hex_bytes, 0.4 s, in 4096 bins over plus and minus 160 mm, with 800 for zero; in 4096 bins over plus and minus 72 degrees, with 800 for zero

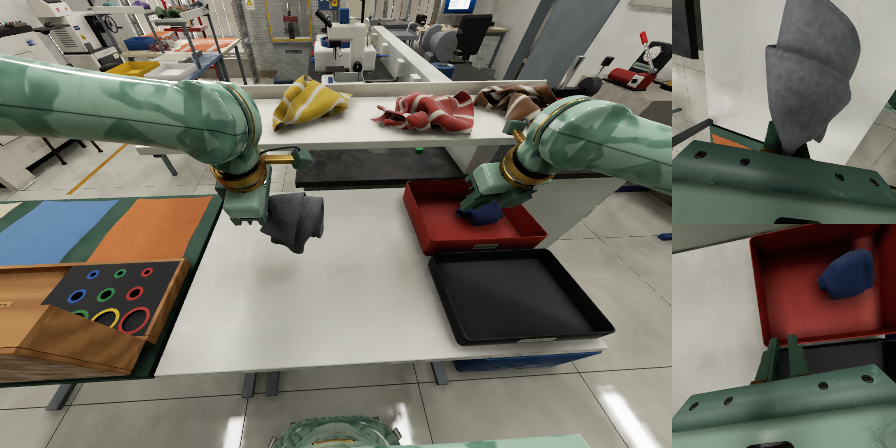R 291 328 353, -6 93 36, 99 1 14, 13. L -133 310 296, -1 97 24, 5 24 -97, 7. Base. Head -3 48. Camera 505, 0 74 67, 100 0 0

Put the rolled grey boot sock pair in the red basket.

800800800800800800E1A800800800800800800F4B80076D800800800
